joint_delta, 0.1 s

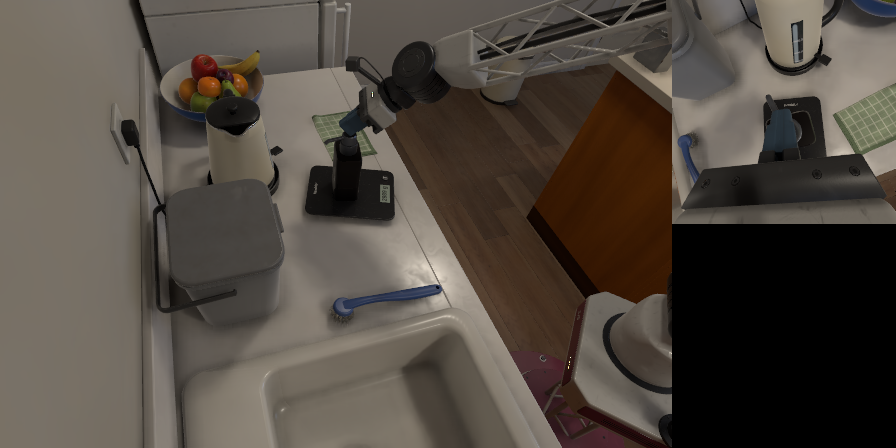R joints -3 -3 27 98 52 23 111, 856 99 207, 63 34 -70, 48 -88 0, 0. Camera 545 780 790, 27 -57 -78, -88 -48 5

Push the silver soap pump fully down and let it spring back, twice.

R499504506499505497494501
